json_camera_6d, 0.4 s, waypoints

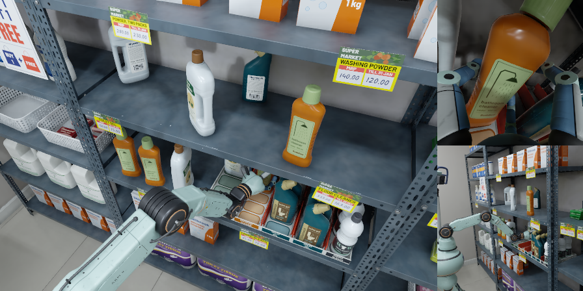R 205 90 1252, 69 -49 53, 72 49 -48, 90, tips 0 -58 147, 42 27 147, -43 27 147. Base. Camera 1071, 0 -72 -69
{"arm": {"position": [0.205, 0.090, 1.252], "rotation": [0.025, -0.716, -0.698, 0.725, 0.493, -0.481], "gripper": 0.090, "thumb": [0.000, -0.058, 0.147], "index": [0.042, 0.027, 0.147], "middle": [-0.043, 0.027, 0.147]}, "base": [0.000, 0.000, 0.000]}

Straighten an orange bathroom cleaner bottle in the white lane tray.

{"arm": {"position": [0.204, 0.089, 1.249], "rotation": [0.026, -0.714, -0.700, 0.725, 0.495, -0.479], "gripper": 0.075, "thumb": [0.000, -0.028, 0.144], "index": [0.031, 0.008, 0.144], "middle": [-0.031, 0.007, 0.144]}, "base": [0.000, 0.000, 0.000]}
